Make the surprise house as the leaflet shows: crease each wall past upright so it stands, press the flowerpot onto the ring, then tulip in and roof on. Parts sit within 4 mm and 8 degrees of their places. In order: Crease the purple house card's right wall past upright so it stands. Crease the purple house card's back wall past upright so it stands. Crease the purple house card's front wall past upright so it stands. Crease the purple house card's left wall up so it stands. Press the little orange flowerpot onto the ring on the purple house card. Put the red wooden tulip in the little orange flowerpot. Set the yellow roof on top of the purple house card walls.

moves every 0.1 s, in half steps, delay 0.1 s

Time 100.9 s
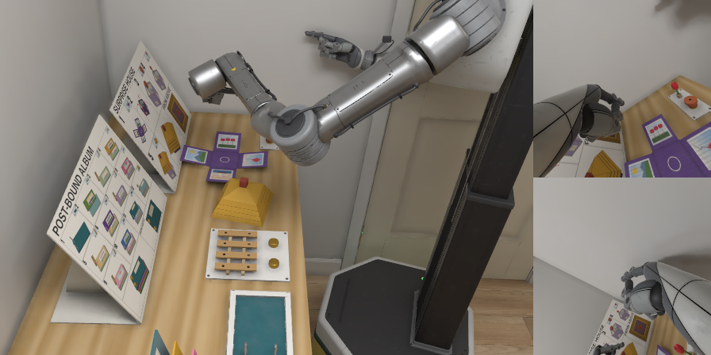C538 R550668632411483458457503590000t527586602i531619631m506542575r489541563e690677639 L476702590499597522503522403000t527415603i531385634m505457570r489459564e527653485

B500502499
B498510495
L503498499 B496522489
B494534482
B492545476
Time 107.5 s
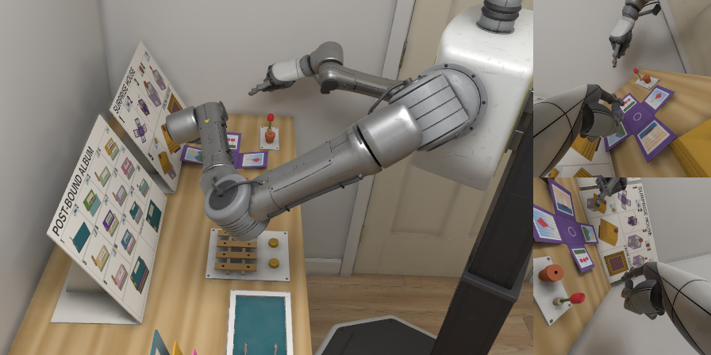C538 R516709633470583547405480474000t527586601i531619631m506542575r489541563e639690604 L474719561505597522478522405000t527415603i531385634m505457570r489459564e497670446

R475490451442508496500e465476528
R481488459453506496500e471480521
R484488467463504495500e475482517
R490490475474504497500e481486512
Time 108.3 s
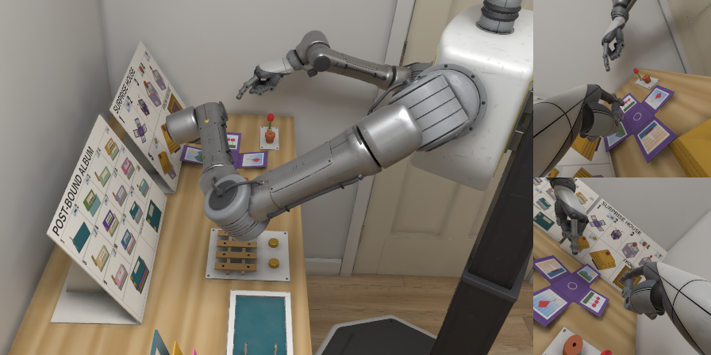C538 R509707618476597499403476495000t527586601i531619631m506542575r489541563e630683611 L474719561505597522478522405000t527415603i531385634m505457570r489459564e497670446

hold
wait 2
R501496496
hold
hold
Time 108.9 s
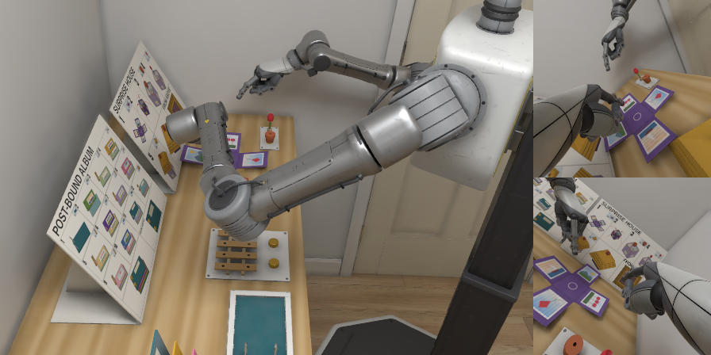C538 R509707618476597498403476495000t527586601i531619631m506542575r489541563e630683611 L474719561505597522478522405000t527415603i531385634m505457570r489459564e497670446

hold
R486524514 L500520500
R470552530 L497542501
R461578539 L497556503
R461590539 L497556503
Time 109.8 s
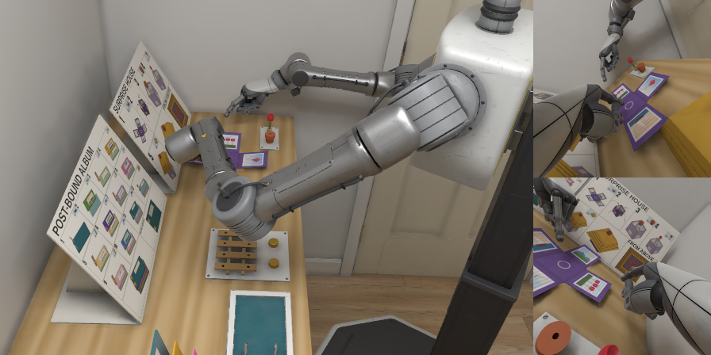C538 R499732627476597498403476495000t527586601i531619631m506542575r489541563e619684608 L473735562506597522478522405000t527415603i531385634m505457570r489459564e501675451

R503530499 L501518498
L503504499
hold
R501498498
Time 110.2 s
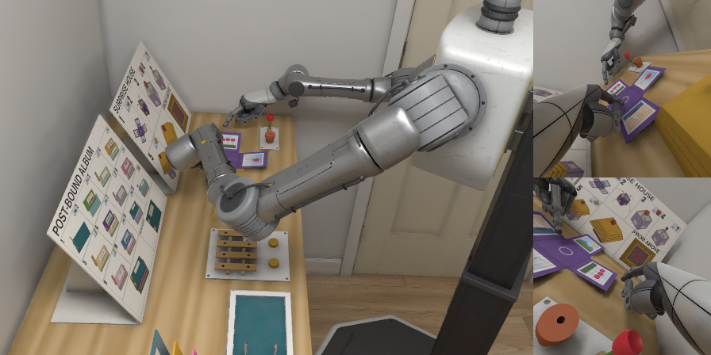C538 R498740628476597499403476495000t527586601i531619631m506542575r489541563e618686606 L473740562505597522478522405000t527415603i531385634m505457570r489459564e503676452

R501500498 L501500498
R499512497 L501516498
R497524497499498502500 L501530498501500503500
R497526497 L501532498
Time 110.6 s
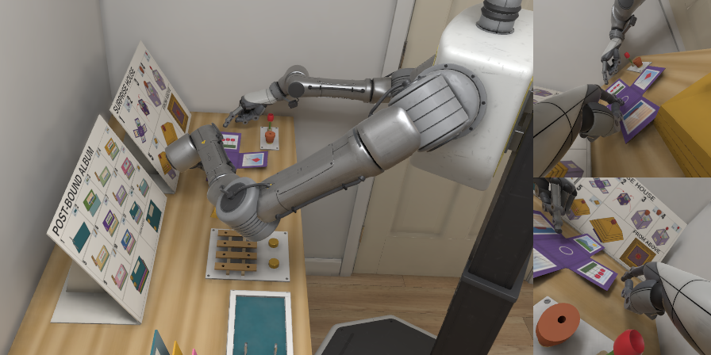C538 R498740628476597499403476495000t527586601i531619631m506542575r489541563e617686605 L473741562505597522478522405000t527415603i531385634m505457570r489459564e503676453

R499518496500500500500 L501522498
R502508488 L501512498i500497497
R502502482 Li499497497
R499496485
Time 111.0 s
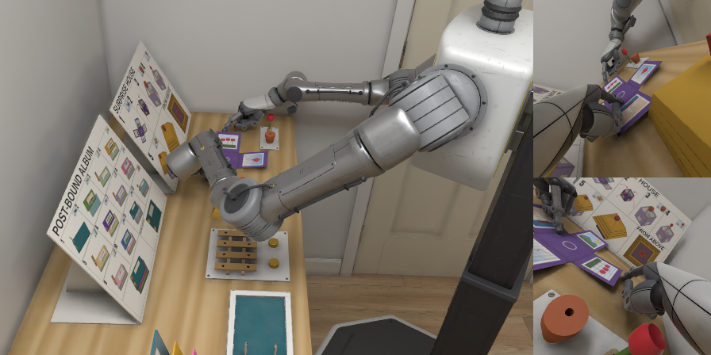C538 R498745627475597499403475495000t527586601i531619631m506542575r489541563e616686604 L473746561505597523478524405000t527415602i532381632m505457570r489459564e504678454

R499488491 Li499501499
R501476490i501500500
R500468487i502500500
R500462481501500504500 L503500499i499505501
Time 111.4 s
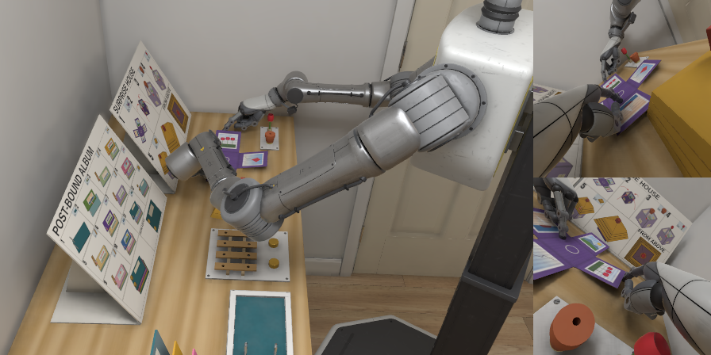C538 R498743625476597499403476495000t527586601i530619631m506542575r489541563e617687603 L473746562505597523478523405000t527415602i531380629m505457570r489459564e505678454

R501462475499498508500
R500464466498498512500i502499500 Li499504502
R498466459499500515500 Li500502501
R497472450499500515500i502499500 Li500503502
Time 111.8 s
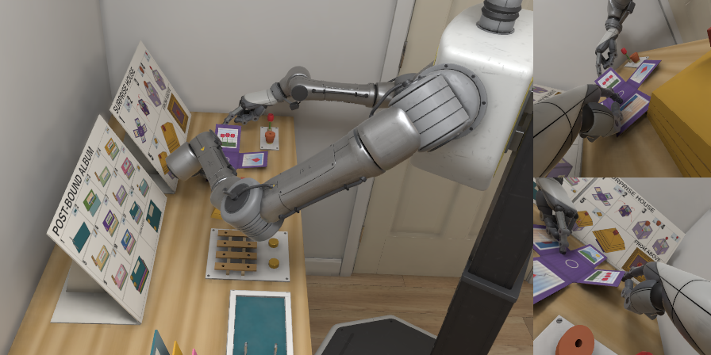C538 R497735620471596498405471495000t527586601i531619631m506542575r489541563e620689602 L473746562505597523478523405000t527415602i531381629m505457570r489459564e505678454

R499478444499500515500 Li499504502
R498486440499500515500
R496496435500500517500 Li499503502
R496508433500498517500i499501500 Li500503502
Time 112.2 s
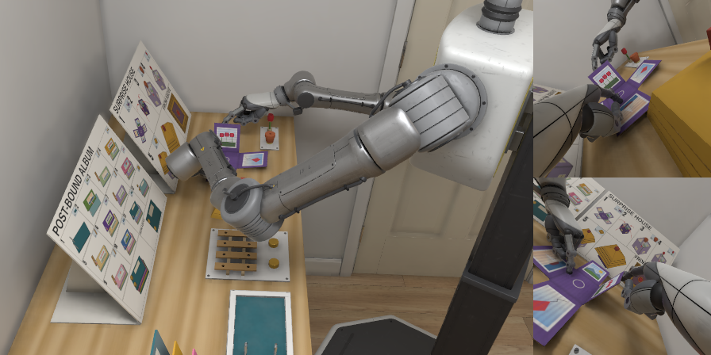C538 R496731610461592498408461496000t527586601i532618631m506542575r489541563e624695595 L473746562505597523478524405000t527415602i531381630m505457570r489459564e505678454

R496516433499498515500
R497522437499500510500 Li500503502
R498528442
R499534449 Li499504502
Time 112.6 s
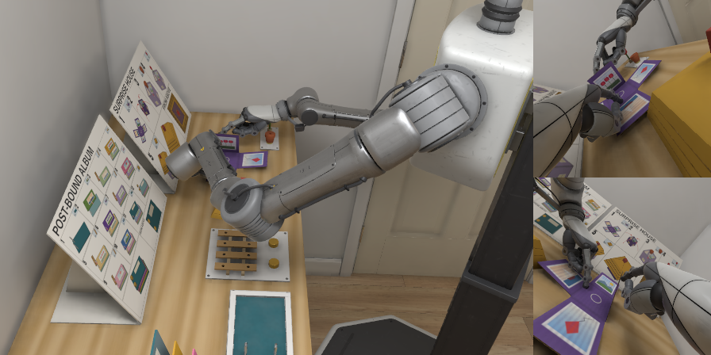C538 R495733596452588497412452495000t527586601i531619631m506542575r489541563e626701584 L473746561505597523478524405000t527415602i531380631m505457570r489459564e505678454

R498538457 Li499503501
R499538468 Li499504501
R500532477 Li500503501
R500518487 Li500504502
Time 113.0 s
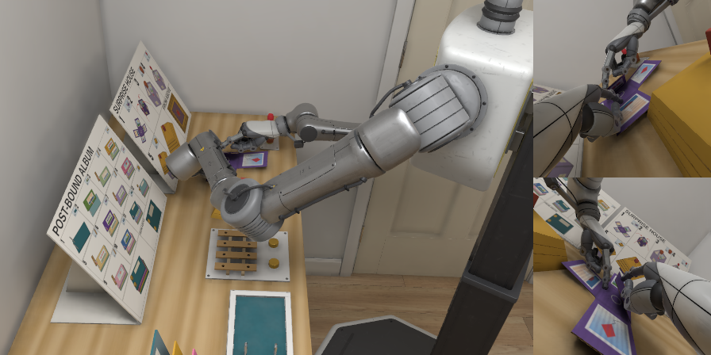C538 R494741587452587497413451496000t527586601i531619631m506542575r489541563e626704575 L473746561505597523478524405000t527415602i531380631m505457570r489459564e505678454

R502506494
hold
Li499504501
hold
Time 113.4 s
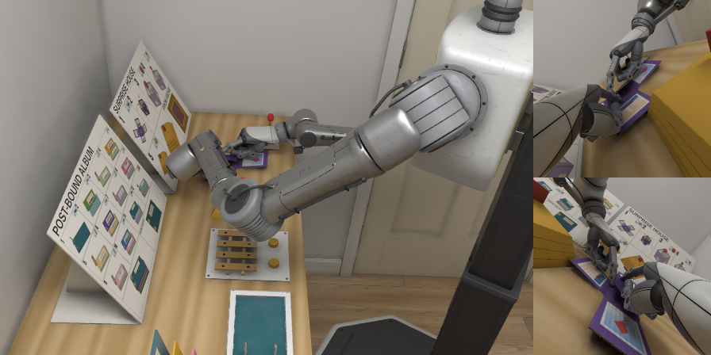C538 R494743585451587497413451496000t527586601i531619631m506542575r489541563e626705573 L473746561505597523478524405000t527415602i531381631m505457570r489459564e505678454

hold
hold
Ri500499500 Li499504501
hold
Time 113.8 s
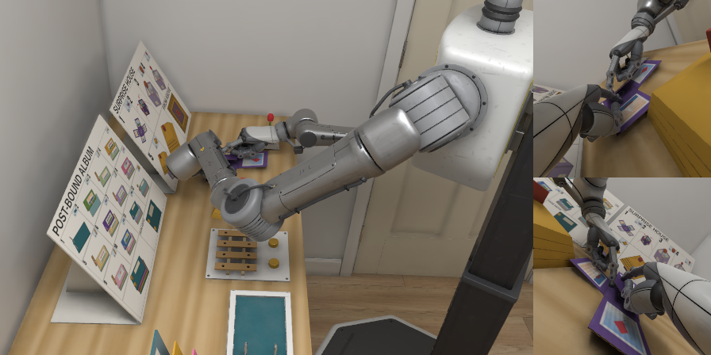C538 R494743586451587497413451496000t527586601i531619631m506542575r489541563e626705573 L473746562505597523478524405000t527415602i531381631m505457570r489459564e505678454

hold
hold
Li499505502
Ri500499501
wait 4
R501496503
R502478513
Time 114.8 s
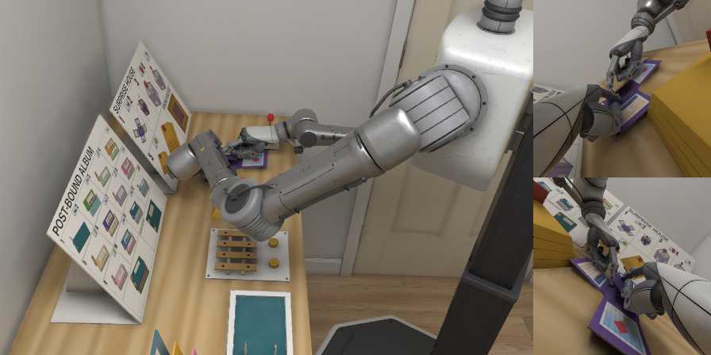C538 R494743586451587497413451496000t527586601i531619631m506542575r489541563e626705573 L473746562505597523478524405000t527415602i531381631m505457570r489459564e505678454

R503460529 Li499506502
R504450548
R504452561
R506460572500500494500e493470566
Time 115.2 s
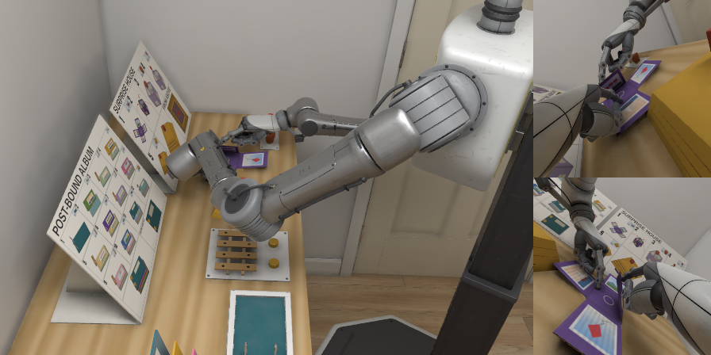C538 R494736593451587497413451496000t527586601i531618631m506542575r489541563e626703579 L473746562505597523478524405000t527415602i531381631m505457570r489459564e505678454

R506470579501500485500e486464569
R506488577500500481500 Li500505503
R512502566500500481500 L501502498
R539506533501506485500 L502490501
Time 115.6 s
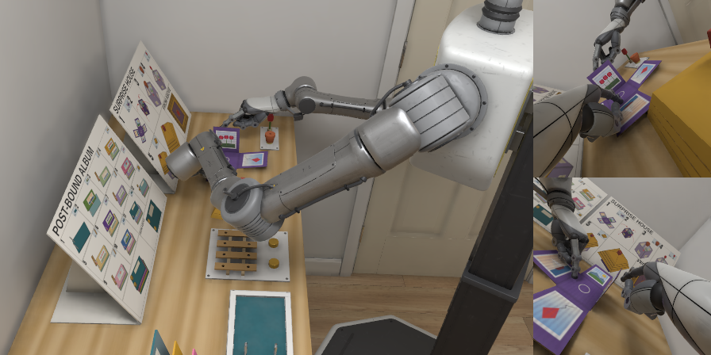C538 R496732608460592498408460495000t527586601i531618632m506542575r489541563e625696592 L473746562505597523478524405000t527415602i531381631m505457570r489459564e505678454

R570504500500514489500 L502478505497498501500i499504501
R592504476500520489500 L495462513498494506500i499502500
R593502465500520489500 L483452524501488509500
R572510443500520489500 L465460538503484514500i500497498
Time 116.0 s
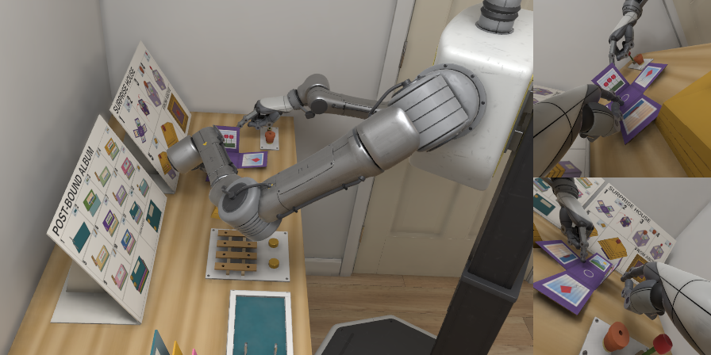C538 R510733609468595501405468505000t527586601i531618632m506542575r489541563e634698591 L472741564502597523480523405000t527415602i531385633m505457570r489459564e504677454

R544520424500520489500 L450478550503482516500i500497499
R506532419500520489500 L447490553503482516500
R478540432500518489500e458524417 L451496548503482514500
R463538455499516491500e451510459 L463500538503486514500
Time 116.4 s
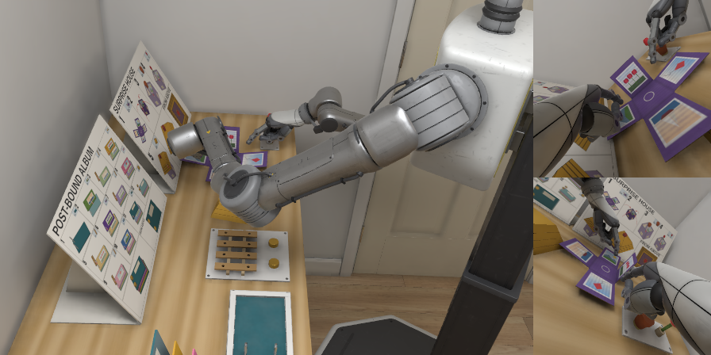C538 R517738595475597504405475518000t527586601i531618632m506542575r489541563e639706572 L462737574490597524490523403000t527415602i531382631m505457570r489459564e503675462

R464530476500512494500e457500495 L475500527502490511500
R477524492e473496511 L489498513
R492520499501502498500e488494515
R506512500e502496511 L503498499
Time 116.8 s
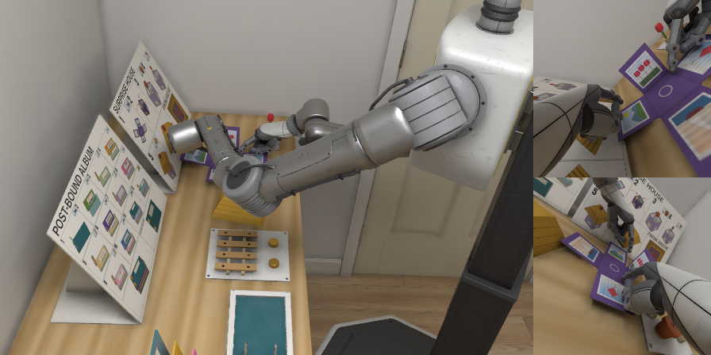C538 R511745591480598505405479525000t527586601i531618632m506542575r489541563e631707568 L456737579484596525494524403000t527415602i531382631m505457570r489459564e505675469

R516504502i500500499
R532502505
R543500511i499498501
R547500511i499498501
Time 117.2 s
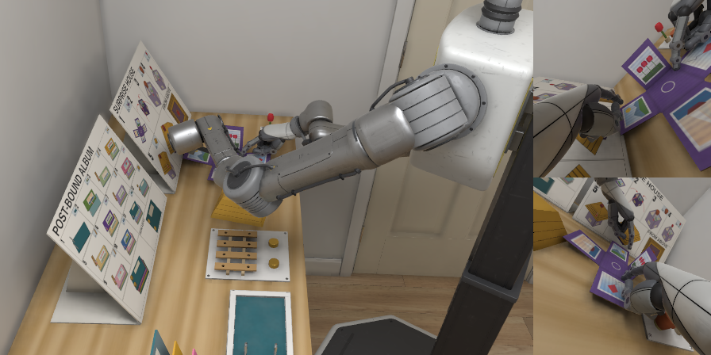C538 R515746592480598506405479525000t527586601i532620630m506542575r489541563e634707570 L456737579483595525494524403000t527415602i531382631m505457570r489459564e505675469

R546500508i499498501
R538500507500500500500i499497501
R528500504i500497501
R516500502
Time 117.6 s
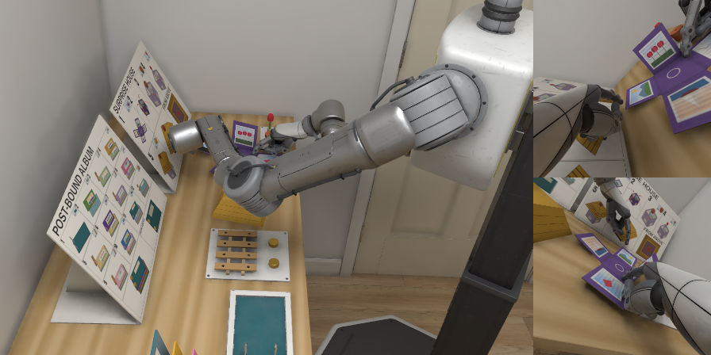C538 R523746594479598506406478525000t527586601i531619631m506542575r489541563e643706571 L457737579483595525494524403000t527415602i531382631m505457570r489459564e505675469

R506500500
hold
hold
R503504499i500497502 L503500522497498501500
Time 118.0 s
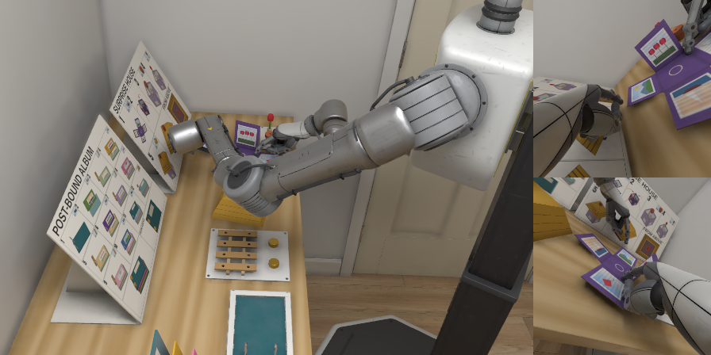C538 R524746594479598505406478525000t527586601i531619631m506542575r489541563e645706571 L457737579483595525494524403000t527415602i531382631m505457570r489459564e505675469

R503506499 L505504546494498504500
L508506560492498506500
Ri500497501 L506508553
R500504500i499495501 L503512533497498503500
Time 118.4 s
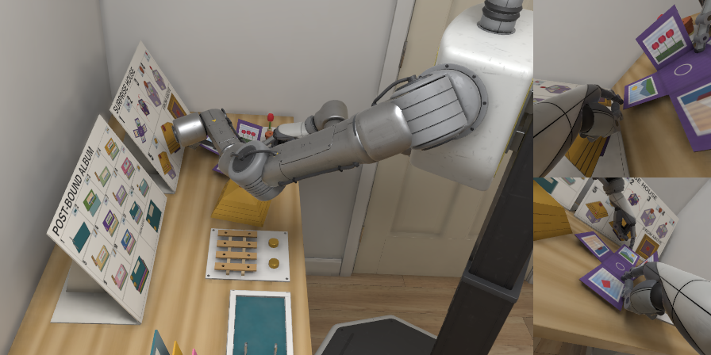C538 R525746594478597506406478525000t527586601i532620631m506542575r489541563e645706571 L457738588481596521494520402000t527415602i531382631m505457570r489459564e507672479

L503518510
L503520497499500502500
L504514495
L512508496
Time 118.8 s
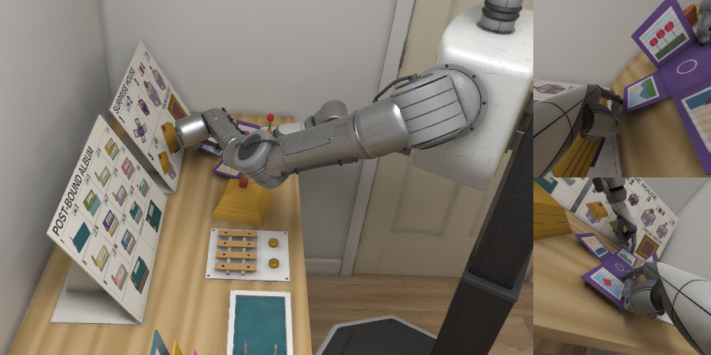C538 R525746594478597506406478525000t527586601i531620630m506542575r489541563e645706571 L457742590480596520495519402000t527415602i531382631m505457570r489459564e510670487

Ri499495502 L520500492
L518494492
Ri498494503 L510488495
L510478497i502500499
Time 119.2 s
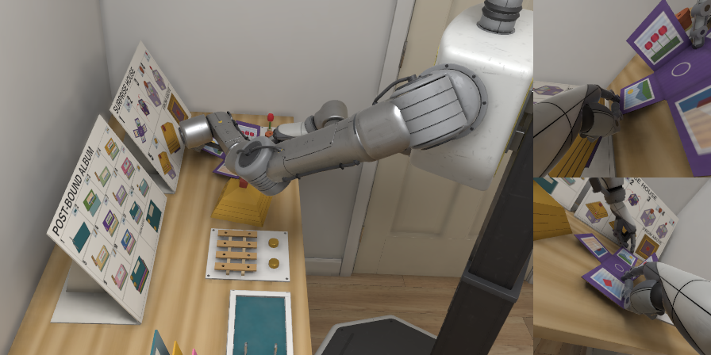C538 R525746594478597505406478525000t527586601i531619631m506542575r489541563e645706571 L460742590480596520495519402000t527415602i529382631m505457570r489459564e510673484

L512470496i503500499
L518462492
L525456490i503500500
L532456488i503500500
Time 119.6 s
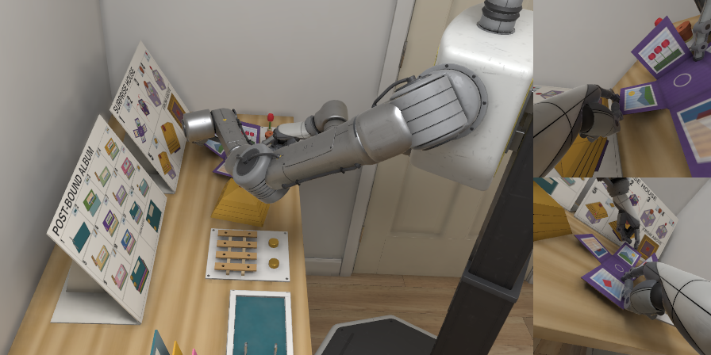C538 R525746594478597505406477525000t527586601i531619631m506542575r489541563e645706571 L462736589480596519495519402000t527415602i530381630m505457570r489459564e509674480

Ri499496501 L539458486i503501501e494512464
L545464482
L552470480502502501500
Ri499495502 L557480478
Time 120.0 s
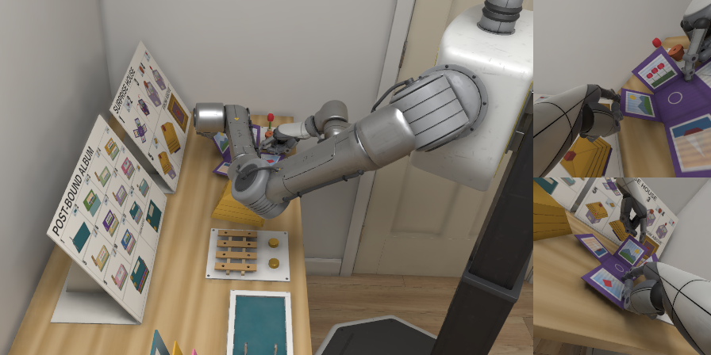C538 R525746594478597505406477525000t527586601i531619631m506542575r489541563e645706571 L470728586479596520495519402000t527415602i532381631m505457570r489459564e509678471

L561488477
L563498478i499500500
L563508478501502498500
L559518479
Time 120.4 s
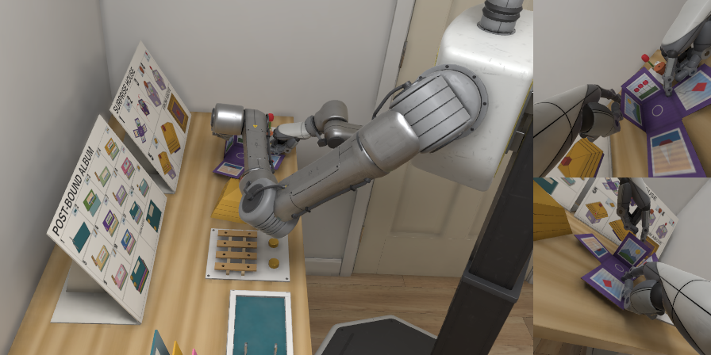C538 R525746594478597505406477525000t527586601i531619631m506542575r489541563e645706571 L483726581479596521495520402000t527415602i532382631m505457570r489459564e513685463

L554526479
L548534483
Ri500495502 L541538485i499500500
L532538488
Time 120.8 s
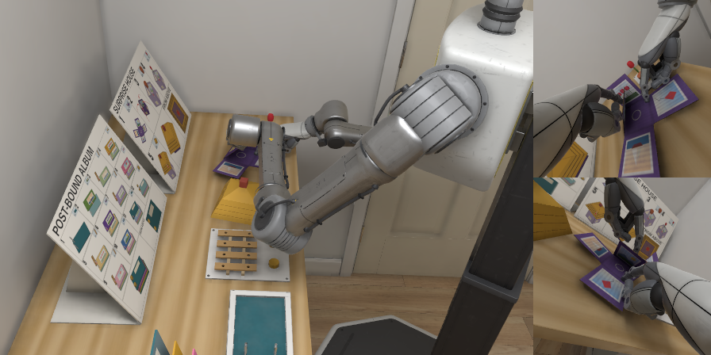C538 R525746594478597505406477525000t527586601i531619631m506542575r489541563e645706571 L493732578480596521494521402000t527415602i532381631m505457570r489459564e520691458

L524532492
L512520496
Ri499494501
hold
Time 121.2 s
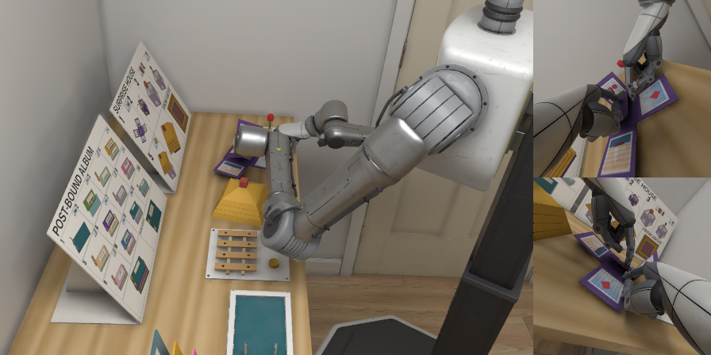C538 R525746595478597506406477525000t527586601i531619631m506542575r489541563e645706571 L497738576480596521494521402000t527415602i531381631m505457570r489459564e525694457

hold
Ri499494502 Li501501500
Ri499493502
Ri499493503
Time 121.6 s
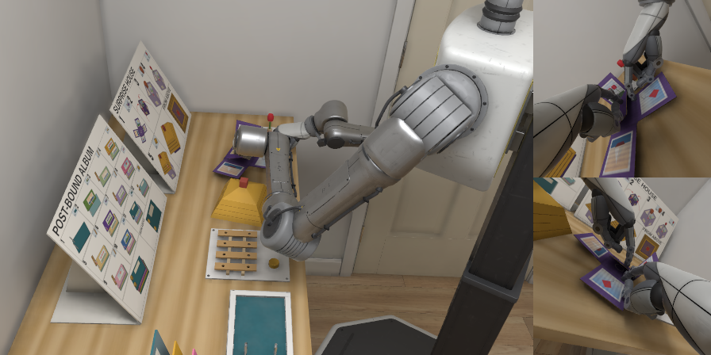C538 R524746595478597506406478525000t527586601i531618630m506542575r489541563e645706571 L497738576480596521494521402000t527415602i531381631m505457570r489459564e525694457

hold
hold
Ri499495502
hold
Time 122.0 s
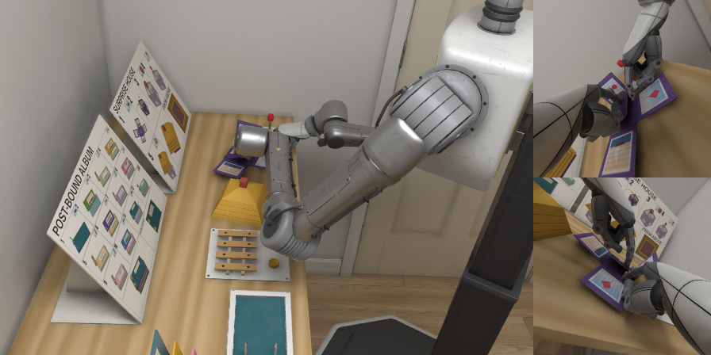C538 R525746594478597506406477525000t527586601i531618631m506542575r489541563e645706571 L497738576480596521494521402000t527415602i531382631m505457570r489459564e525694457

hold
hold
Li499500500
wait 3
Li501500500
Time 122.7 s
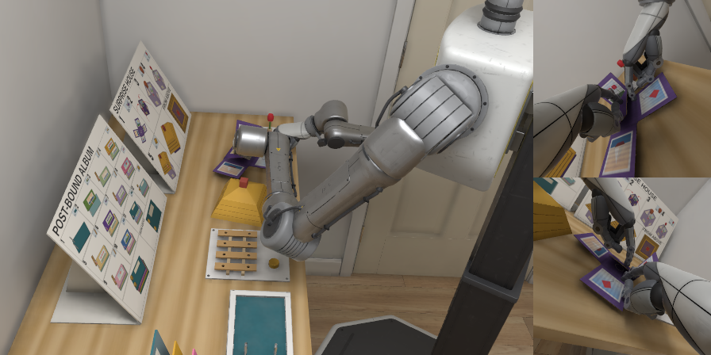C538 R525746594478597506406477525000t527586601i531619631m506542575r489541563e645706571 L497738576480596521494521402000t527415602i531381631m505457570r489459564e525694457

hold
hold
hold
L500496500
Ri498495502 L488478504
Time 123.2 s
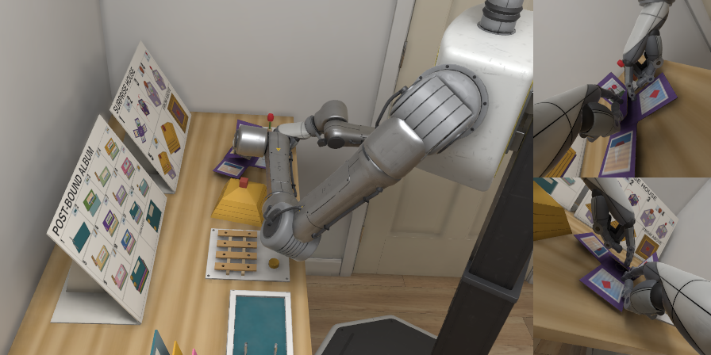C538 R525746594478597506406477525000t527586601i531618631m506542575r489541563e645706571 L497738576480596521494521402000t527415602i531381631m505457570r489459564e525694457

L473458510
L457450514
L445454518
Ri499495502 L432464522
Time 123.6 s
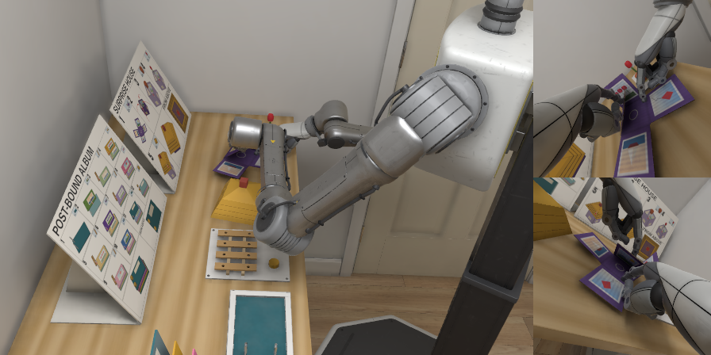C538 R525746594478597505406477525000t527586601i531619631m506542575r489541563e645706571 L492731578480596521494521402000t527415602i531381631m505457570r489459564e520691459

L427478525
L427498525498498499500
R501502498 L434512517498500499500
R500492500 L446518479499508496500
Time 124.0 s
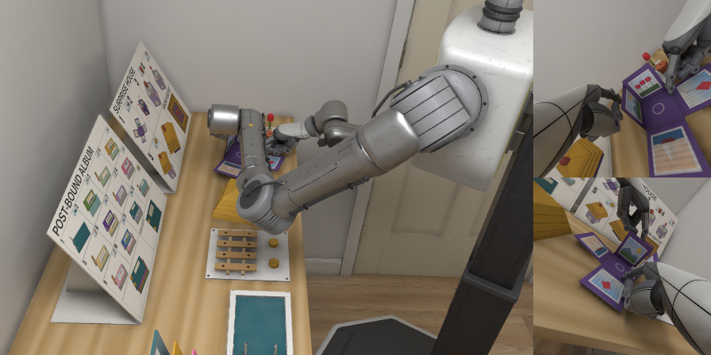C538 R525746594478597506406477525000t527586601i531619631m506542575r489541563e645706571 L477727583480596521494520402000t527415602i531381631m505457570r489459564e511682466

R501478498i500495502 L457518436500516489500
R514470484501502503500 L476520406502520484500
R534470463503502510500i501501500 L498524404500522481500
R556484444505502515500i501504498 L531530431500522481500
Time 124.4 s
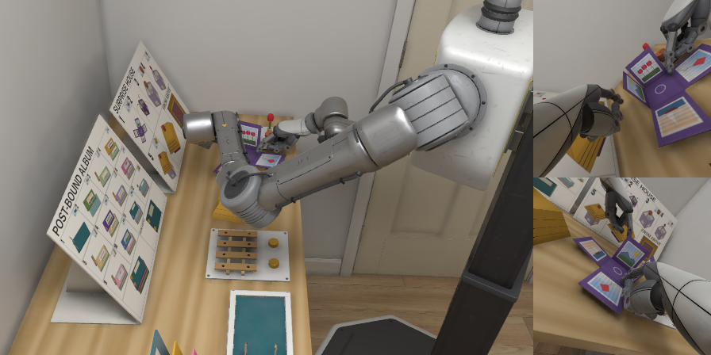C538 R525742594478597506406477525000t527586601i530614633m506542575r489541563e646706570 L468731574488597521487520403000t527415602i532381631m505457570r489459564e503675459

R567496433506502519500i500504498 L556532469500522481500
R566508434504502518500 L551532506499518485500
R560514441503500516500 L532526524498512489500
R545514452504500512500 L515514522
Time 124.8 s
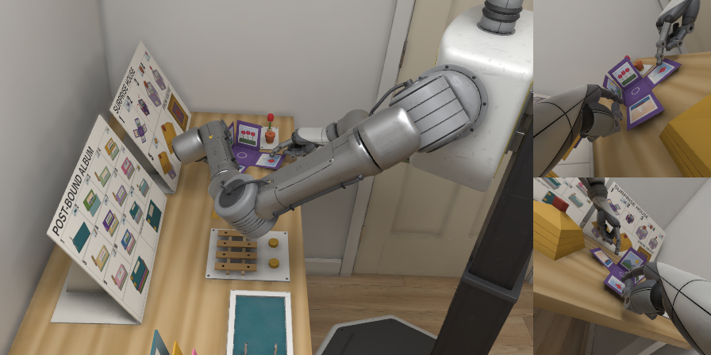C538 R537741582467594510410466526000t527586601i531618631m506542575r489541563e661707554 L476738566503597523476523406000t527415602i532381631m505457570r489459564e502675454

R532510465503500510500 L506506506499502497500
R518504479
hold
hold
